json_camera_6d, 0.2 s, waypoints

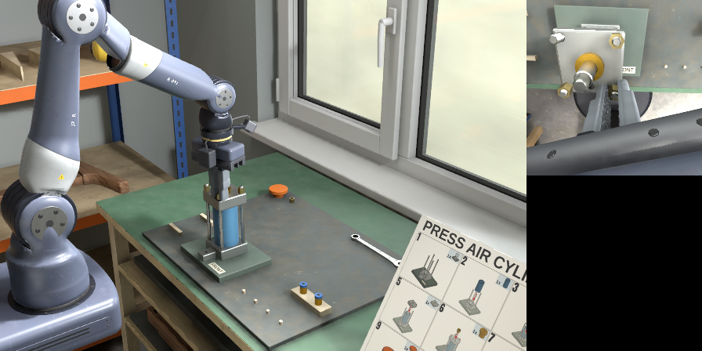R -94 39 1486, 2 91 40, 80 23 -56, 12. Base. Camera 826, -2 -92 -40
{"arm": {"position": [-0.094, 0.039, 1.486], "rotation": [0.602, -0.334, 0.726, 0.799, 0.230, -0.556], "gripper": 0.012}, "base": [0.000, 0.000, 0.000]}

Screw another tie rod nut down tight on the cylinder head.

{"arm": {"position": [-0.094, 0.038, 1.486], "rotation": [0.675, -0.310, 0.669, 0.737, 0.260, -0.624], "gripper": 0.000}, "base": [0.000, 0.000, 0.000]}
